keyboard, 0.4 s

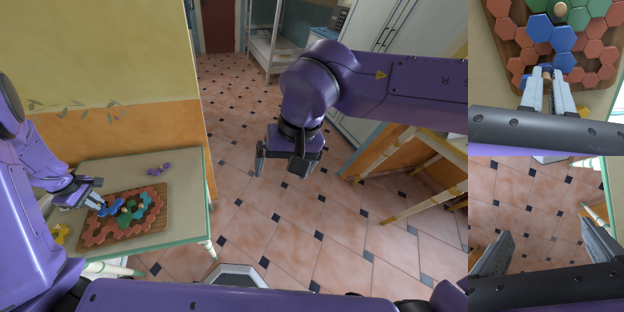R 109 304 213, 0 100 0, -100 0 6, 94. L -494 539 232, 0 100 0, -4 0 -100, 15. Base. Camera 617, 0 76 65, 100 0 0

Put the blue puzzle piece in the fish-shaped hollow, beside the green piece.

L> d1 f22 x15
